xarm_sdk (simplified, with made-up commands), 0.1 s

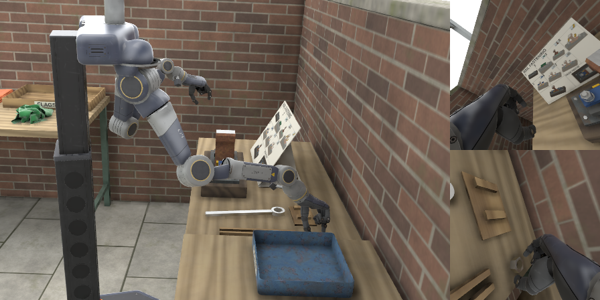R 654 -302 30, 9 -36 -93, 97 25 0, 27, tips 15 18 124, 15 76 125, 6 44 74, -10 40 66, -22 39 60. L 422 441 292, 34 23 -91, -94 4 -34, 26, tips 15 -18 124, 15 -75 125, 6 -44 74, -10 -40 66, -21 -39 60. Base. Camera -33 -1515 820, 26 90 -36, 96 -26 5
right.set_servo_cartesian([653.9, -301.6, 29.9, 180.0, 22.0, 104.5])
right.set_gripper_position(242)
right.move_thumb(15.1, 17.6, 124.3)
right.move_index(15.4, 76.3, 125.3)
right.move_middle(6.4, 43.5, 74.4)
right.move_ring(-10.1, 40.0, 66.2)
right.move_little(-21.5, 39.0, 60.1)
left.set_servo_cartesian([421.7, 440.8, 292.1, -159.7, 13.3, -87.4])
left.set_gripper_position(234)
left.move_thumb(15.1, -18.1, 124.4)
left.move_index(14.8, -75.4, 125.1)
left.move_middle(6.5, -43.8, 74.3)
left.move_ring(-9.8, -40.0, 66.1)
left.move_little(-21.0, -38.8, 59.6)
base.move(0.0, 0.0, 0.0)

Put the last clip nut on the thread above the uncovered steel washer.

right.set_servo_cartesian([654.3, -301.7, 19.9, 179.9, 22.0, 104.5])
right.set_gripper_position(244)
right.move_thumb(14.9, 17.4, 124.7)
right.move_index(15.2, 75.6, 125.4)
right.move_middle(6.3, 44.2, 74.4)
right.move_little(-21.1, 38.2, 59.5)
left.set_servo_cartesian([421.6, 440.9, 292.1, -159.7, 13.3, -87.4])
left.set_gripper_position(237)
left.move_thumb(15.2, -17.8, 124.4)
left.move_index(14.8, -75.6, 124.9)
left.move_middle(6.5, -43.8, 74.4)
left.move_ring(-9.8, -39.9, 66.1)
left.move_little(-20.8, -38.8, 59.6)
base.move(0.0, -0.1, 0.0)
